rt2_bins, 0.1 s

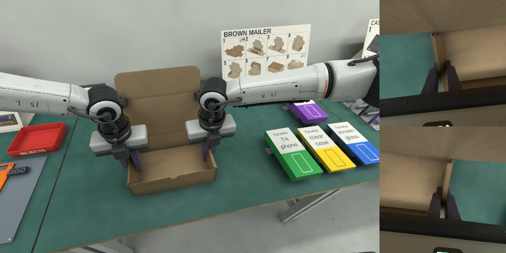R 448 -110 27, 1 -2 -100, 7 -100 2, 9. L 430 125 38, 0 0 -100, 7 -100 0, 18. Base. Camera 147 -11 519, 67 -9 -74, -13 -99 0

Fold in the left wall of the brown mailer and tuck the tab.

0 128 128 128 128 128 128 255 128 128 128 128 128 128 254 128 128 128
